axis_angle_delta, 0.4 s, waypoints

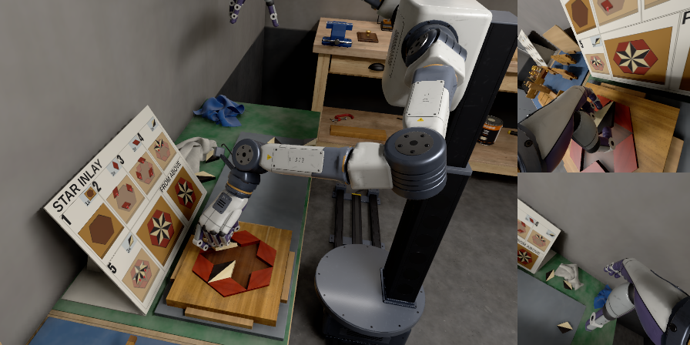R 516 70 444, 0 0 -100, 100 0 0, 96, tips 15 -12 123, 21 106 124, 4 106 125, -13 107 122, -28 104 102. L 491 533 64, -7 -4 -100, -60 -80 7, 24, tips 17 -20 107, 17 -72 108, 7 -45 63, -10 -43 57, -22 -42 51. Camera 305 1139 711, 13 -80 -58, -98 -19 4

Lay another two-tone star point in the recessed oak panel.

right position: 0.0 0.0 0.0
left position: -0.2 2.2 -0.9; rotation: 0.00 0.07 1.00 6.8; gripper: 0.9; thumb: 0.1 -1.1 -0.3; index: 0.2 1.1 -0.4; middle: 0.0 0.0 0.1; ring: 0.0 0.0 0.0; little: 0.0 0.1 0.1
